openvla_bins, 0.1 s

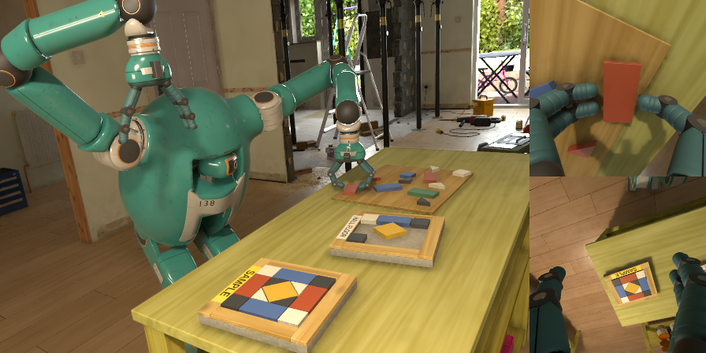R -215 -96 905, 10 95 28, 76 -26 59, 126, tips 0 -75 146, 12 74 147, -12 74 147. L 267 36 1370, 10 95 28, -94 0 35, 42, tips 0 30 130, 12 -29 131, -12 -29 131. Base. Camera 468, -10 -95 -28

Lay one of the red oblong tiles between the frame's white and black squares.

128 128 128 128 128 128 255 128 128 128 128 128 128 128 128 128 128 128 129 128 128 128 85 128 128 128 128 128 128 128 128 128 128 128 128
